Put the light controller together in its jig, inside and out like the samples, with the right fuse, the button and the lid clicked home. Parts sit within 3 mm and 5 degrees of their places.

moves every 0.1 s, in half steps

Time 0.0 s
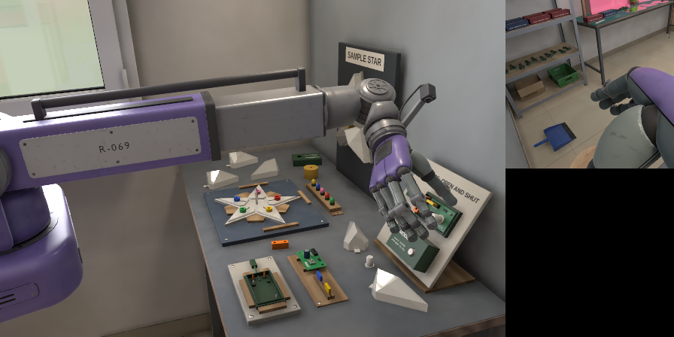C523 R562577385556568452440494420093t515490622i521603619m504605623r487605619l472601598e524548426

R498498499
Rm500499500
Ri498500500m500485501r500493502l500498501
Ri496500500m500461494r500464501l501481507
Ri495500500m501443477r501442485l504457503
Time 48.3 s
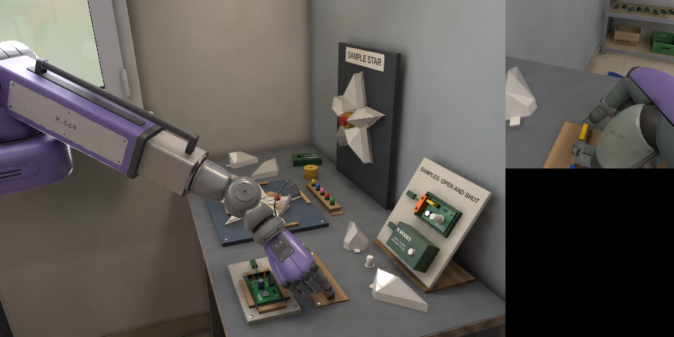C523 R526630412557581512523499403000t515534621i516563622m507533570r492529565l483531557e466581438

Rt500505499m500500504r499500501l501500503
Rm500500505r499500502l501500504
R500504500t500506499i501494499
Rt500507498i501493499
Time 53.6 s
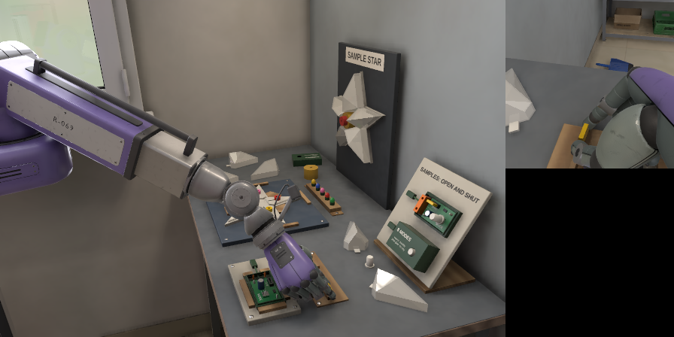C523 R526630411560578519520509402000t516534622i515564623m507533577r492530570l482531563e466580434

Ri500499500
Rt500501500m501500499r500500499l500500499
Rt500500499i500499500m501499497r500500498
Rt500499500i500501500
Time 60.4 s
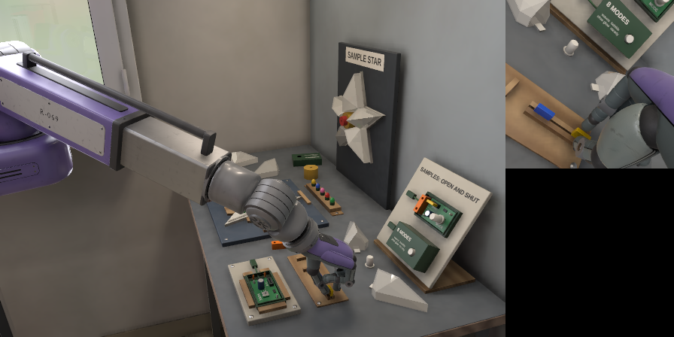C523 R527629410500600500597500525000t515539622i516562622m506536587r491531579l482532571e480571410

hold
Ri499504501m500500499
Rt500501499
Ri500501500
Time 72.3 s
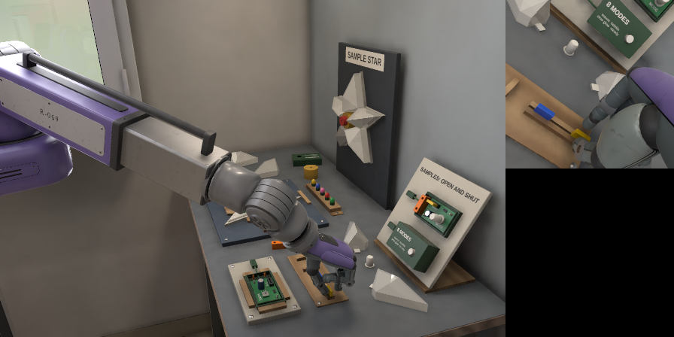C523 R527629410500600500597500525000t515538622i516563622m506536586r492531578l481533570e480571410

Rt500505500i501495499
Ri501495499
Rt500505499
Ri500499500
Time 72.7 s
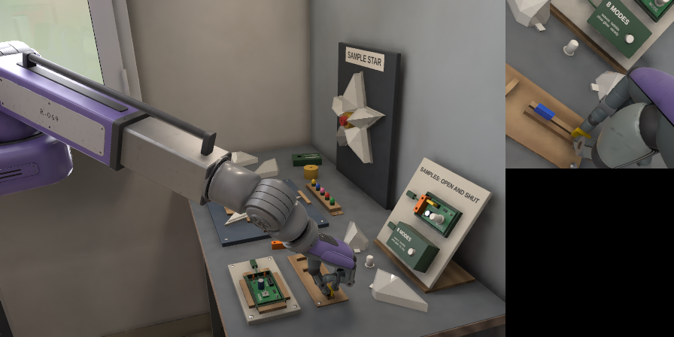C523 R527629410500600500597500525000t515540623i517558621m506537587r492531578l481533570e480571410

Rt500503498i499502500
Rt500507497i500497500m500499499r500500499l501500500
Rt501512495i501492498m500498496r500499496l501499497
Rt501513495i502490497l502499496
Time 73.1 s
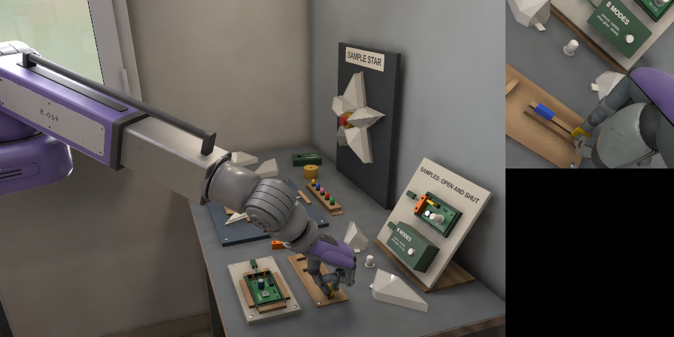C523 R527629410500600500597500525000t516541622i516558621m506537586r492531577l482532569e480571410

Rm500498496r500499496
Rt501515494i502491497m501498496r500499496l502500496
Rm501498496r500499496l501499496
Rt501514495m500498496r500499496l501499496
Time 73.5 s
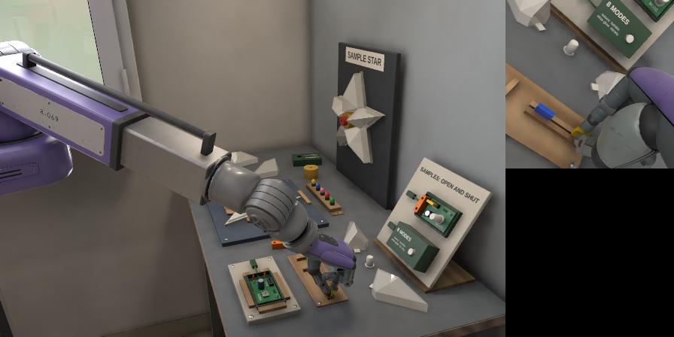C523 R527629410500600500597500525000t516542622i517557621m507536583r492530572l483531564e480571410

Rm500498496r500499496l501499496
R500494500m500498496r500499496l501500496
R499478502m500499496r500499496
R492460502m500499496r500499496l500500498
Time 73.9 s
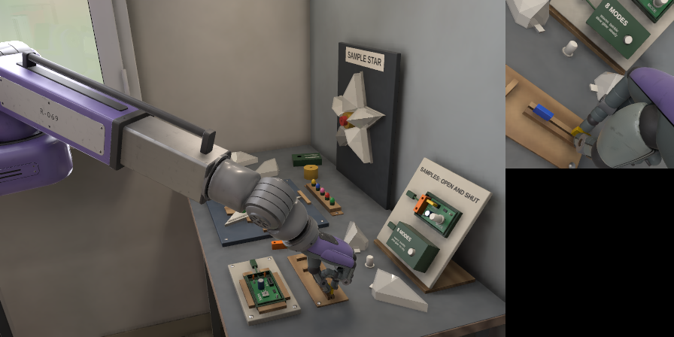C523 R527628410500600500597500525000t516542622i517558621m506535581r492529568l484530559e480570410

R467452507502500496500
R439456512502498492500i501490497m501499496r499500497l500501499
R415470518502498492500
R405484520502498492500m501499496
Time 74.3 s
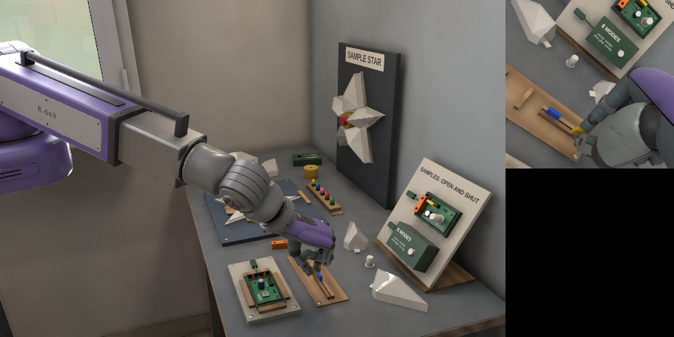C523 R517619413504600501597496526000t516543622i517558621m507535578r492528565l483531557e467563412

R406496518503498490500
R418502517502498492500m500499496r500501498
R441514512501498494500
R469522506m500499496
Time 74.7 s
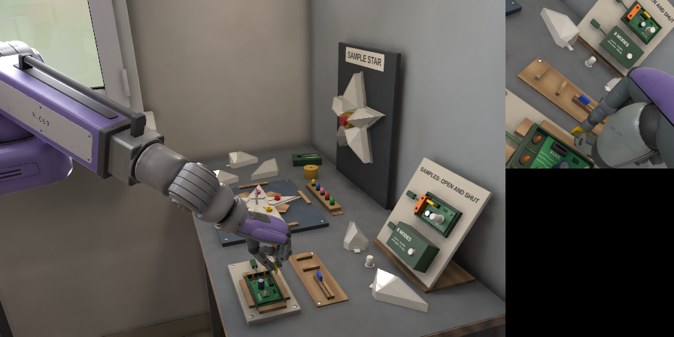C523 R500620416510599502596490527000t516543622i517558621m507535575r492529564l483531556e449564416

R490518501
hold
Rt502512495i501489497m500499497
hold
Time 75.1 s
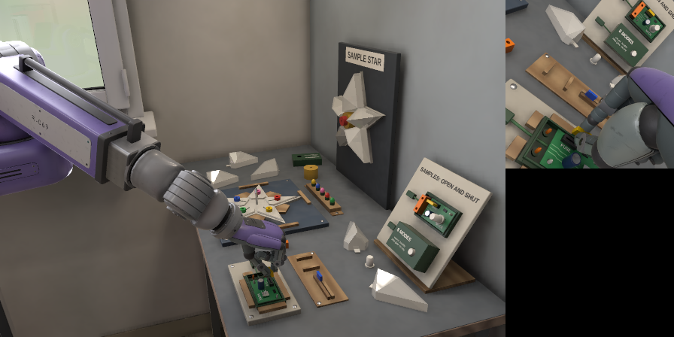C523 R499622416510599502596489527000t516543622i517558622m507534573r492529564l483531556e448566416

hold
R500500500499504502500i501490497m500499498
R500502500497512505500
R499504502495516509500
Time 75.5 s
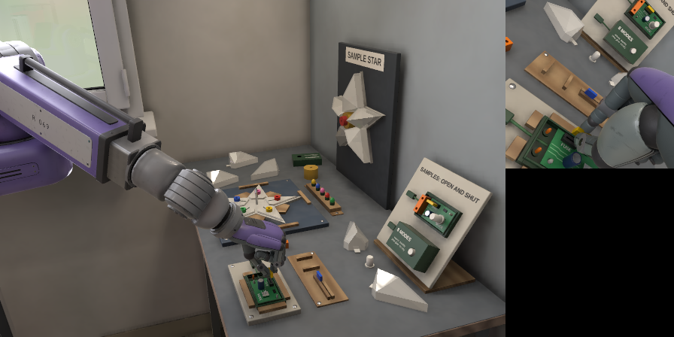C523 R499623416509600501597491524000t516543622i516558621m507533571r492529564l483531556e448566417

R501504503494516511500
R501506503496512507500
R500508500
R498506499499502502500
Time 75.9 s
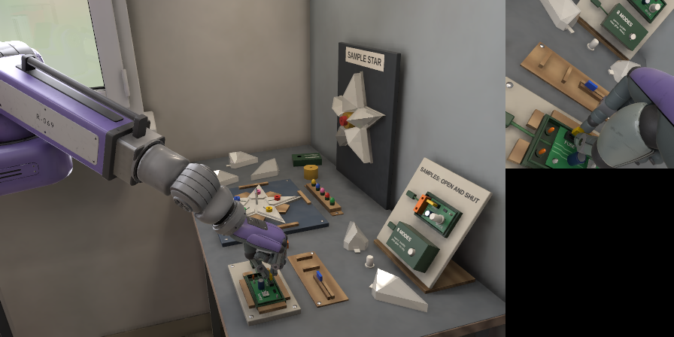C523 R499624416504600498599497516000t516543622i516558621m507533571r492529564l483531556e449566420

hold
hold
hold
Rt504524487i504480492m500499501r500501500l501500502
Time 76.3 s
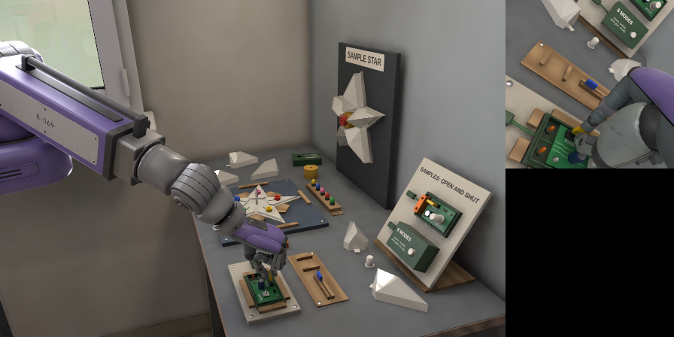C523 R499624416503600498599497515000t516543622i516558621m507533571r492529564l483531556e450566420

Rt506536476i507466482m500499502l501500503
Rt508542469i509460475m500499500l501500502
Ri509460475r499500498l501500501
Ri509460475m500500499l501500500
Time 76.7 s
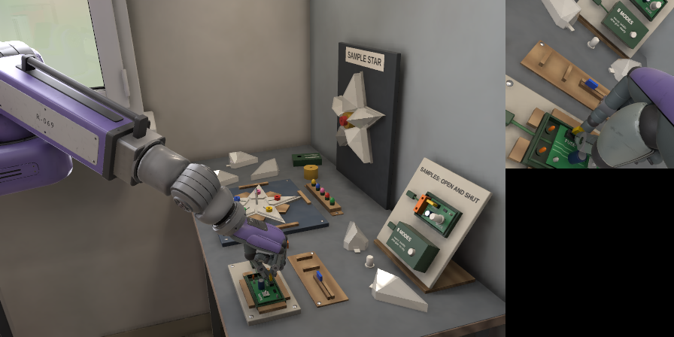C523 R499624416503600498599497515000t516544622i517557621m507533572r492530565l483531558e450566420

Rm500500499
hold
R499504502500498500500
R501506503500494500500
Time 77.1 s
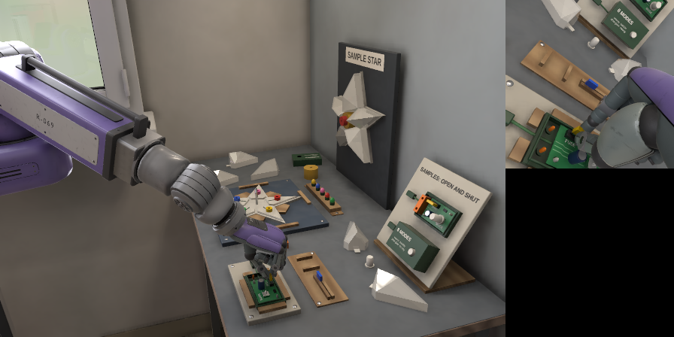C523 R499624416503600498599497515000t516544622i517557621m506533571r492529565l483531557e450566420

R500508500500492500500
R500512500
R500514500
R499518502
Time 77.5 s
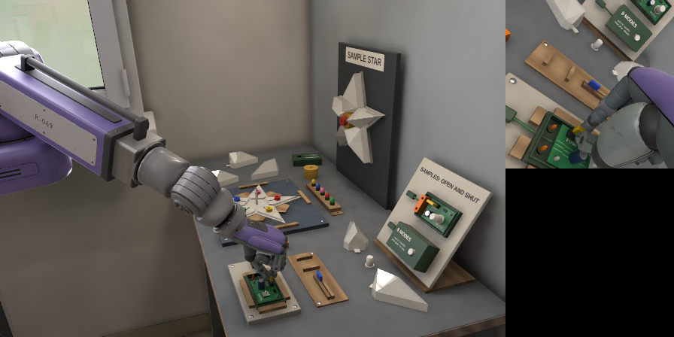C523 R499625416504600498598497519000t516544621i517557621m506533571r492529565l483531557e450567419

R500518500
hold
R502516501
hold
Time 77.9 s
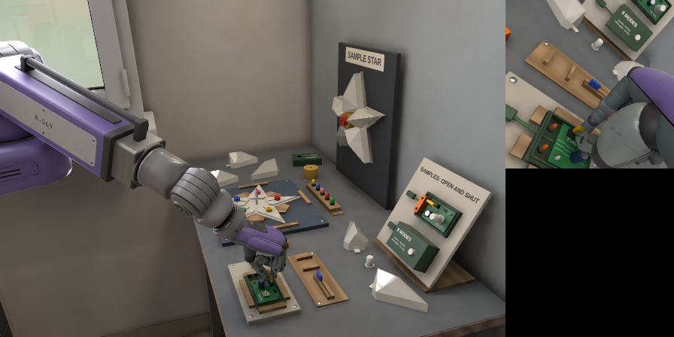C523 R499625416504600498598496519000t515545621i516557621m506533571r492529565l483531557e450567419

hold
R499516502
R500518504
R500520504
